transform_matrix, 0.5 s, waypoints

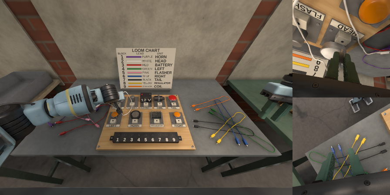R 395 -466 233, -28 8 -96, 30 96 0, 30. L 627 196 86, 60 16 -79, -27 96 -1, 11. Base. Head 0 45. Camera 182 0 544, 71 0 -70, 0 -100 0
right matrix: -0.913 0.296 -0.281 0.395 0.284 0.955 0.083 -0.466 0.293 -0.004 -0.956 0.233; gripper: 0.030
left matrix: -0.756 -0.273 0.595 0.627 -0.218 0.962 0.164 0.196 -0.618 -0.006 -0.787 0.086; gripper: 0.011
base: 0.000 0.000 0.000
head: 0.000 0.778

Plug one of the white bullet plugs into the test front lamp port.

left matrix: -0.756 -0.273 0.595 0.621 -0.218 0.962 0.164 0.192 -0.618 -0.006 -0.786 0.069; gripper: 0.000
